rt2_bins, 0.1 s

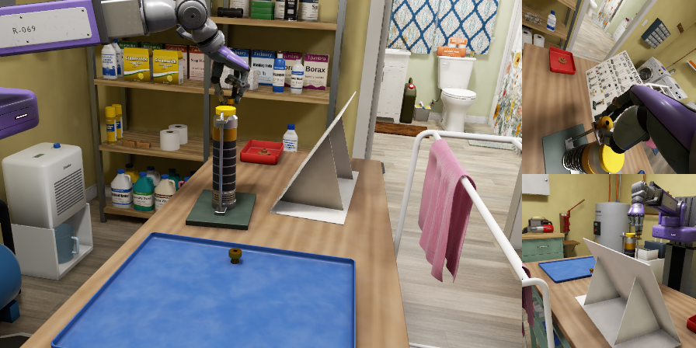R 619 265 285, -1 0 -100, 71 71 -1, 20, tips 14 31 121, 24 65 123, 6 65 122, -8 29 69, -16 30 59. Base. Camera 908 -838 503, -17 92 -34, 98 19 5

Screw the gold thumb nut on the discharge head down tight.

0 128 128 128 128 128 89 242 128 128 128 128 128 128 128 128 128 128 128 127 128 128 128 128 128 128
